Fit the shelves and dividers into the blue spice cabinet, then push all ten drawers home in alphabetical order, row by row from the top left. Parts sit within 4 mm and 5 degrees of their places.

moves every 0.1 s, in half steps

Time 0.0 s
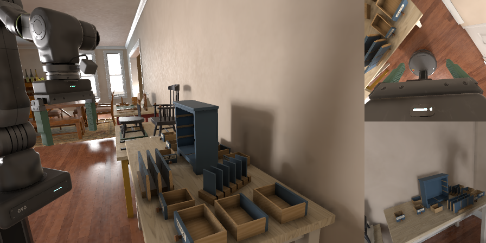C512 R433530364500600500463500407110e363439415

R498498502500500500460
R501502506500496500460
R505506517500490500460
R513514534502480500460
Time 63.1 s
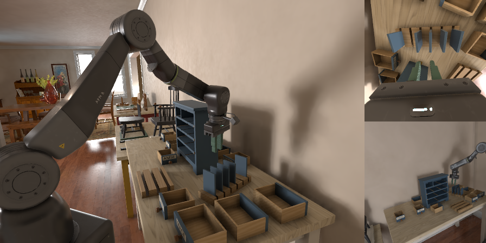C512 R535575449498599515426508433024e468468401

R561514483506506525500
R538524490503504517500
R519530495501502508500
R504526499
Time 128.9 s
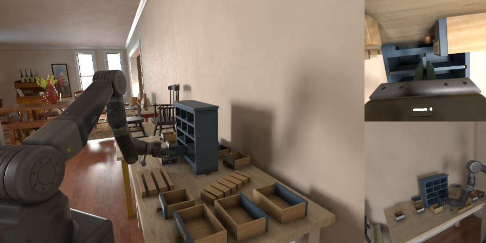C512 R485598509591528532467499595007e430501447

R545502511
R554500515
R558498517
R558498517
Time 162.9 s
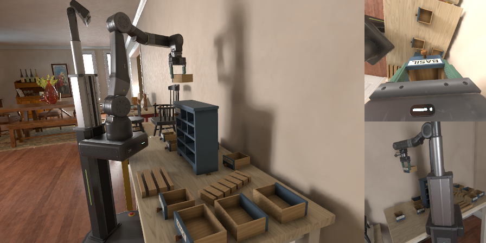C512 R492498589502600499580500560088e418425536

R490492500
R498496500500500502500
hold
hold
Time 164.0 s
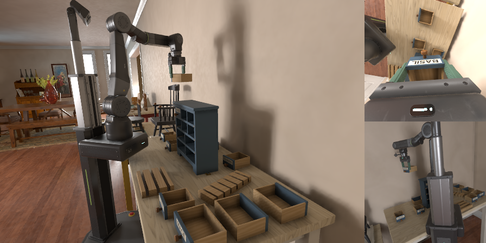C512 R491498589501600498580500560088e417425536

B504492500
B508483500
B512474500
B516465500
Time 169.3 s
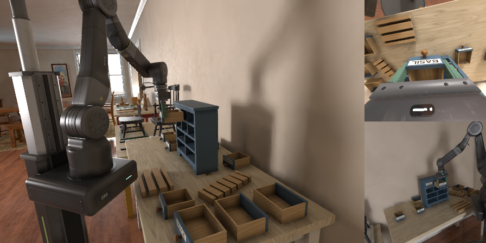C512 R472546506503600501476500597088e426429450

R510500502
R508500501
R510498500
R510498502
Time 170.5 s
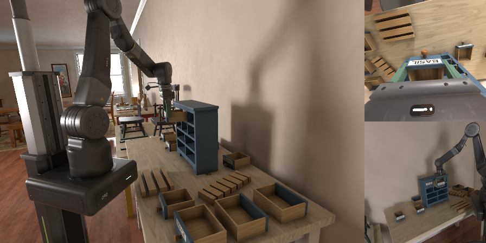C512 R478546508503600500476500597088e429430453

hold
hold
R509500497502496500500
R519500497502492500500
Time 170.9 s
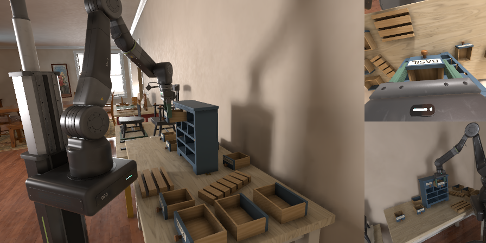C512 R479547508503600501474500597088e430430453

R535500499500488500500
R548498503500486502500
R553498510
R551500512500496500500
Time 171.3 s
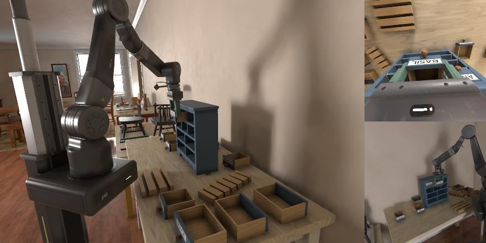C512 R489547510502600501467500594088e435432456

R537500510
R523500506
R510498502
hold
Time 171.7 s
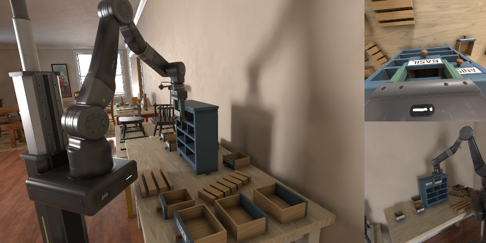C512 R494547512502600501467500594088e438434459

hold
R498500498500500500512
hold
hold
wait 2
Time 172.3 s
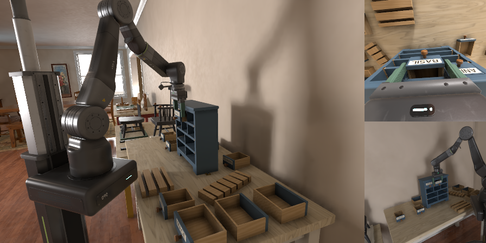C512 R493547512502600501467500594100e438434459

hold
R500498498500500498500
R496500497503502494500
R490500496506502487500
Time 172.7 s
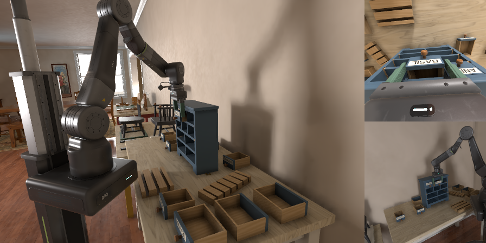C512 R493547512505600502467500594100e437434458

R483500491508500475500
R479500489511500465500
R475502490512500459500
R477502490512500461500
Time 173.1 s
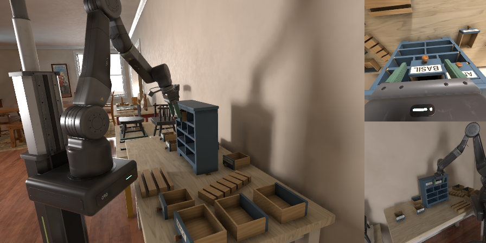C512 R489547510527596509467500595100e429430452

R483502493511500469500
R489500494509500481460
R494500497505500491460
R498498498503500496460
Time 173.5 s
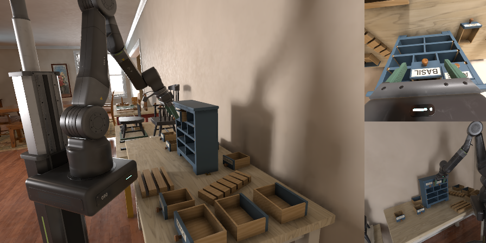C512 R486548509542590515467500595100e426429450

R500500498500500500500
hold
R500498498500500500471
R501498496
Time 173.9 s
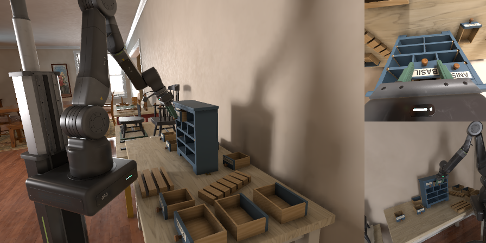C512 R486548509542590515467500594060e426429450

hold
hold
hold
hold
hold
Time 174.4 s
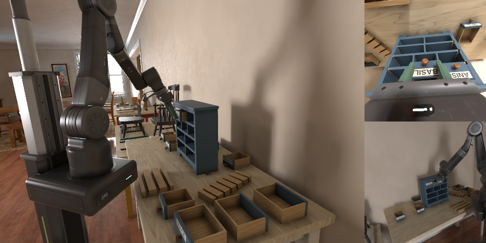C512 R487548509542590515467500594057e426429450

hold
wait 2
R508500501
R516500504
R525500506
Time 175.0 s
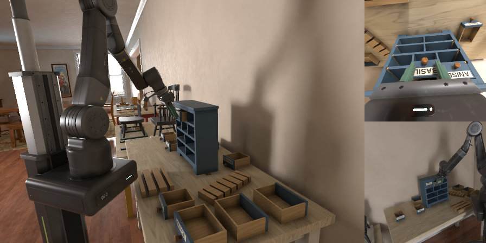C512 R488548510542590515467500594053e426429451

R531498509
R533498509
R529498509
R521498505
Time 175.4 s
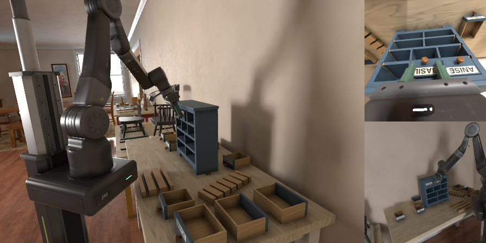C512 R495548512542590515467500594053e430430453

R516498502
R508500499
hold
hold
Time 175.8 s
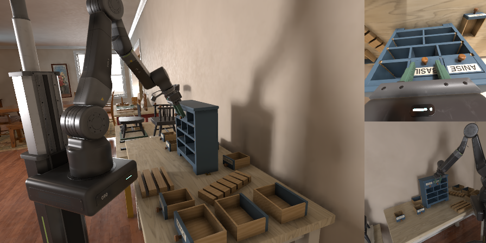C512 R497548513542590515467500594053e431431454

R491496495
R479492491500500500476
R466488483500500502500
R464492472499500504500
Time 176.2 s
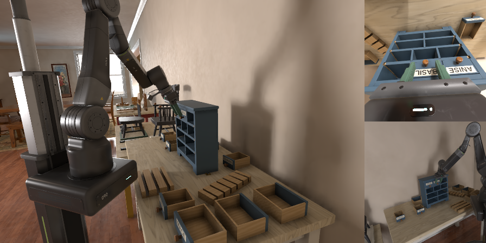C512 R493546511541590514467500594053e428430451

R473504451500500510500
R489520429500498516500
R506534408499500520500
R521546394501504522500
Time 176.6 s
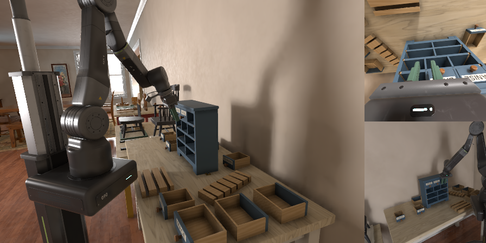C512 R490551494530594514467496594029e427428445

R534552388503508523500
R542556389505510519500
R549558392506516515500
R554558399508522515500
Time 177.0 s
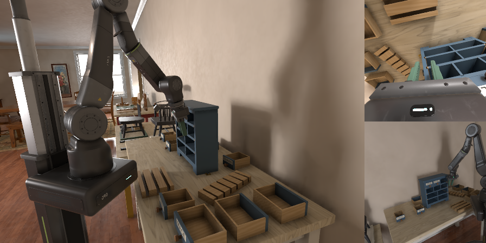C512 R500564472518597516478488597029e438430443

R562554416510528516500
R568548440512536516500
R577542472515548521500
R587538499516556527500
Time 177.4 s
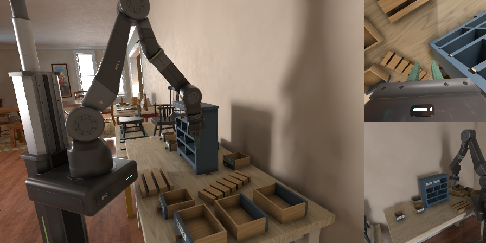C512 R513573462511597522504478597029e458437443

R594534523515560531500
R595532539515560533500
R597530554515560535500
R597528564513558536500
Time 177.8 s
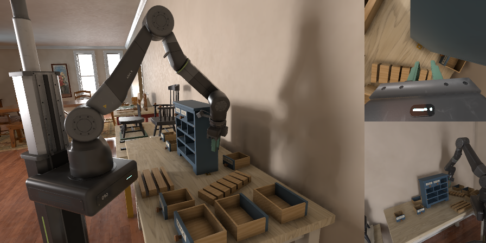C512 R534580470498595530552475582029e478450446

R594528571512554538500
R587530576512550540500
R571532574510544538500
R552532567509538534500
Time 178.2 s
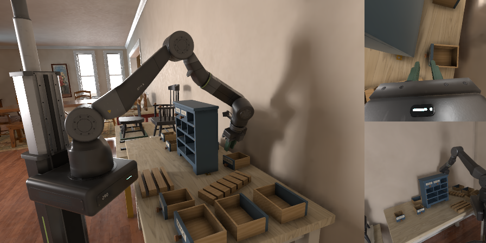C512 R553587485484590541583490555029e495469452

R528534551508526526500
R513536530505516517500
R504532513
R500522502
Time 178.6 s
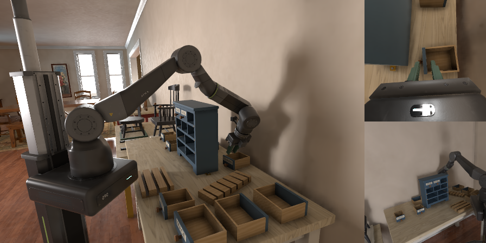C512 R558596493477586546590501543029e502481454

hold
R498502498
hold
hold
hold
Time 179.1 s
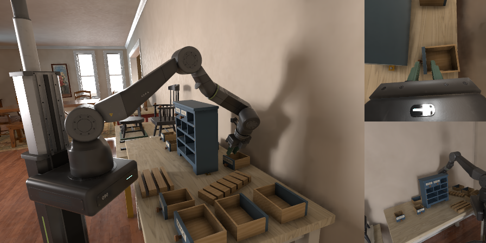C512 R558597493478586546590500543029e503482454

R496498499
hold
R496502499
R496510497
R494522497
R492530497500498498500
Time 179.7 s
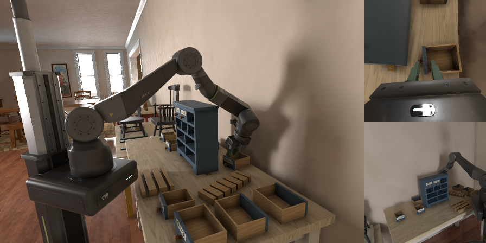C512 R557599493478586546590500543029e503484455

R494536497
R498534500
R498526500
R498516500
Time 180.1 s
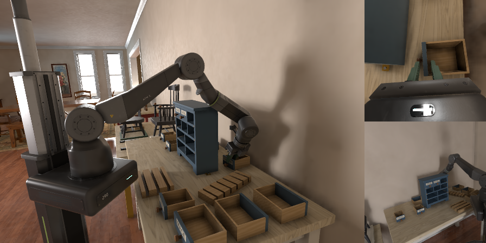C512 R557607493478586546590500544029e505488455

R496506497500500500500
hold
R498498498500500500472
R498498500
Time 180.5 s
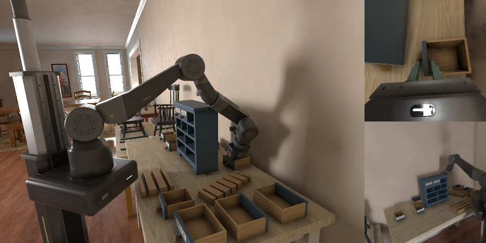C512 R557608492478586546590500544029e506489456

hold
hold
hold
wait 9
R496498499
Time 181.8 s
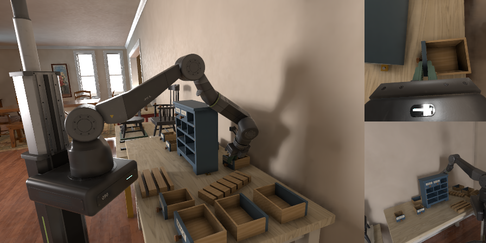C512 R557608492478586546590500544011e506489456

hold
hold
hold
R498484500
R498468498
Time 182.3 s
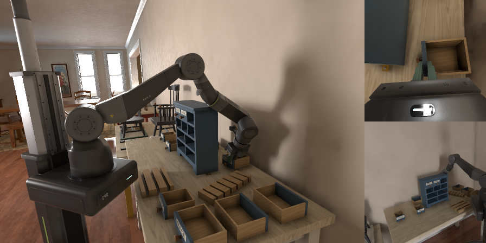C512 R556607493478586546590500544011e505488456

R497446491502504500500
R495426483504510501500
R491404466502516502500
R488390449500520502500
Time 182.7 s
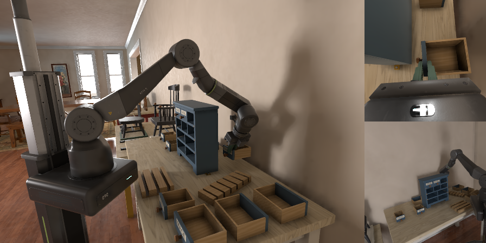C512 R555589487481585549594501535011e500476451

R483382439498524500500
R478382436498524500500
R473382437498522502500
R471382439498518502500
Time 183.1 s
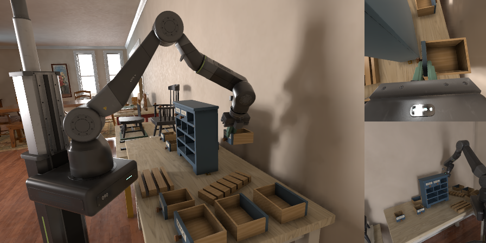C512 R551564474489586550598501519011e487456441

R465382440498510500500
R454384442
R447384447500496500500
R443384453500490500500
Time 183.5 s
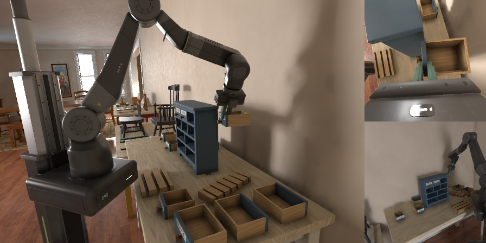C512 R543543463491586550599501516011e470441432

R438384456502486500500
R438386458502486500500
R439392460502486500500
R442402467504486501500
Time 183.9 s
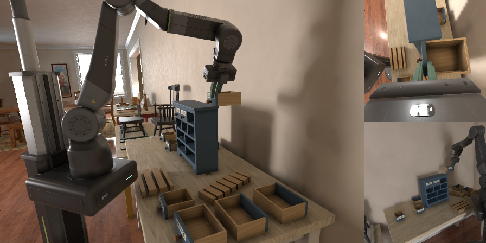C512 R529516453486586550596500527011e452432427

R454418473504488501500
R465436478502492500500
R476458486502494500500
R485474492
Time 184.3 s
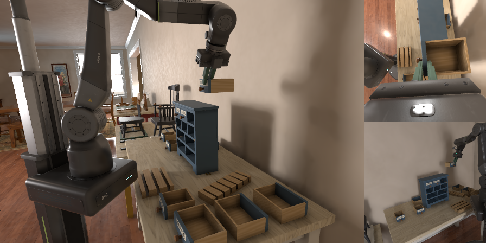C512 R522504449483585550595500532011e443428424

R493488495500498498500
hold
R498498500
hold
hold
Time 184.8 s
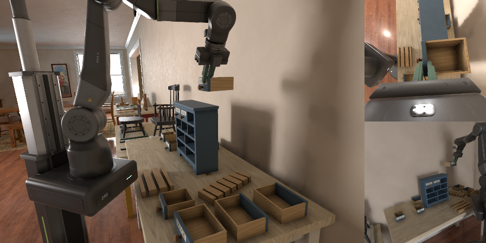C512 R522503449484585550595499532011e441428424

B495501500
B485503500
B473505499
B463507499
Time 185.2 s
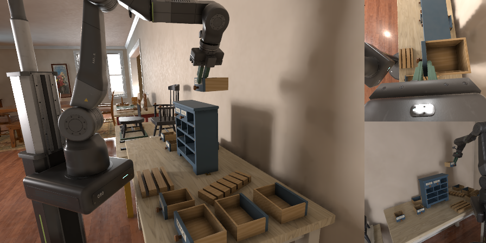C512 R515504453484585550595499532011e436428427

B454508499
B446509499
B440510498
B436512498
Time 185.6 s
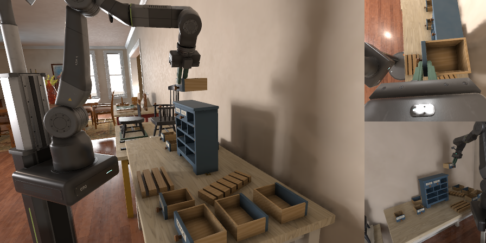C512 R498503463484585550595499532011e417428439

B434512498
B433512498
B435511498
B438511499
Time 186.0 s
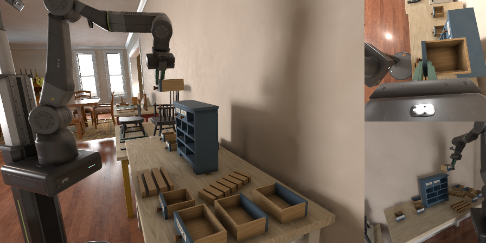C512 R470503479484585550595499531011e393428453

B443510499
B449509499
B458508499
R500500498 B468506499
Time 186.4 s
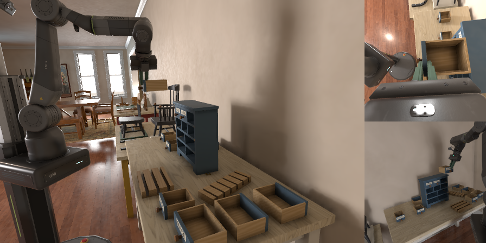C512 R452503490485585550595499531011e373428465

B478504499
B488502499
hold
hold
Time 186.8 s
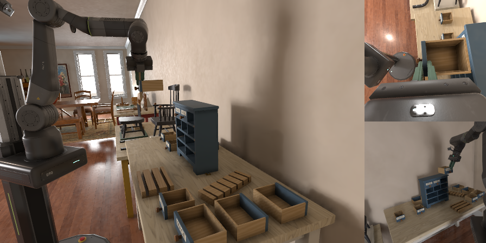C512 R449504492485585550595499531011e368428469

hold
hold
hold
hold
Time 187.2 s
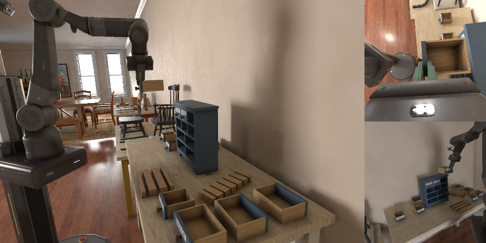C512 R449504492484585550595499531011e368428468

R498508500e500510500
R498522500e500524500
R498538500e500538500
R498548498e502544500
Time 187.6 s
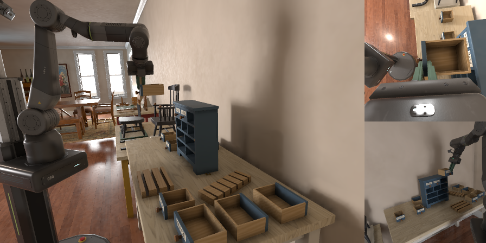C512 R449510492484585550595499531011e368432469

R498550498e502544500
R498546500e502542500
R496540499e500540500
R496536499e498540500
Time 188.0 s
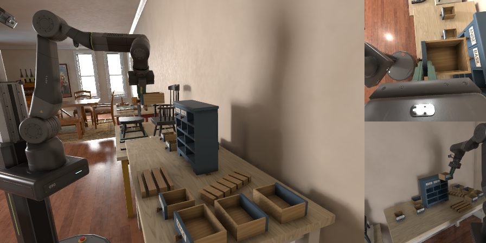C512 R449520492484585550595499531011e369442469

R498536500e498540500
R498538500e500542500
R498538500e500542500
R498532498e498542500
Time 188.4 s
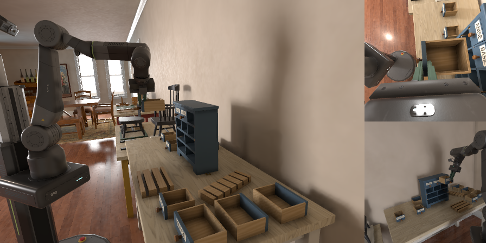C512 R449529492484585550595499531011e368451469

R498518498e496530499
hold
hold
hold
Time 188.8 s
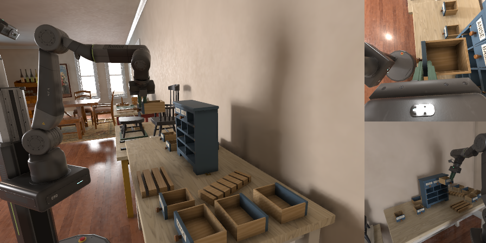C512 R449530492485585550595499531011e368454468

hold
hold
R505504495
R514510488500502500500
R528520476500504500500
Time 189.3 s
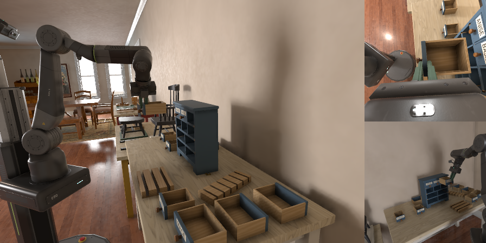C512 R451532491485585550595499530011e370455468

R542530466498504500500
R557538456498506500500
R568544452498506500500
R570542454500506500500
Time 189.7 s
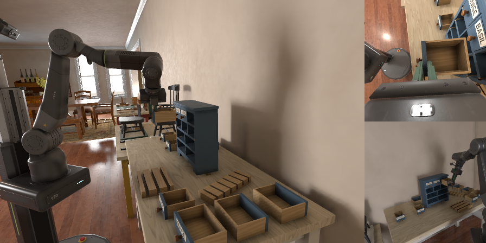C512 R464540481486586550597500526011e382459466

R564536465500506498500
R555522482
R545508499
R532502505
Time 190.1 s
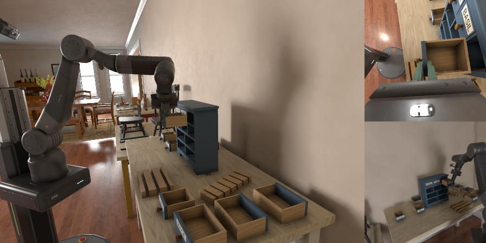C512 R476545479488586550597500524011e394465465

R517498507
R507496505
R500498502
hold
